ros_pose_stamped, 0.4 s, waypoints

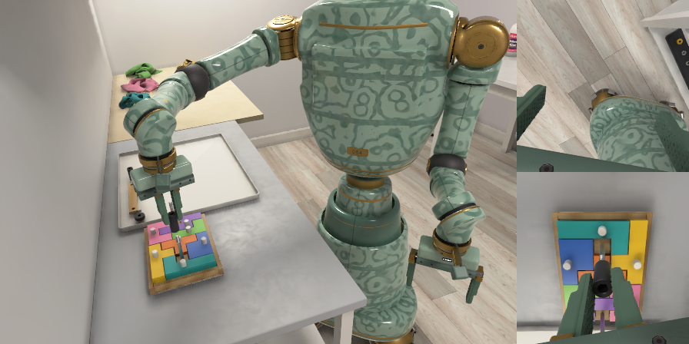R 622 -274 919, 0 0 -100, 85 -53 0, 18. L 401 254 709, 0 0 -100, 0 -100 0, 110. Base. Camera 1073 196 1373, -75 -42 -51, -45 89 -7
right_pose: {position: {x: 0.6223, y: -0.2742, z: 0.9185}, orientation: {x: 0.874, y: 0.485, z: -0.001, w: 0.002}}
right_gripper: {position: 0.0176}
left_pose: {position: {x: 0.4014, y: 0.2540, z: 0.7095}, orientation: {x: -1.000, y: 0.000, z: 0.000, w: 0.000}}
left_gripper: {position: 0.1100}
base: {forward: 0.0000, left: 0.0000, turn_left: 0.000}

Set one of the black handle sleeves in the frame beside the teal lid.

right_pose: {position: {x: 0.6224, y: -0.2739, z: 0.9128}, orientation: {x: 0.876, y: 0.482, z: -0.003, w: -0.002}}
right_gripper: {position: 0.0000}
left_pose: {position: {x: 0.4013, y: 0.2540, z: 0.7096}, orientation: {x: -1.000, y: 0.000, z: 0.000, w: 0.000}}
base: {forward: 0.0001, left: -0.0001, turn_left: 0.000}
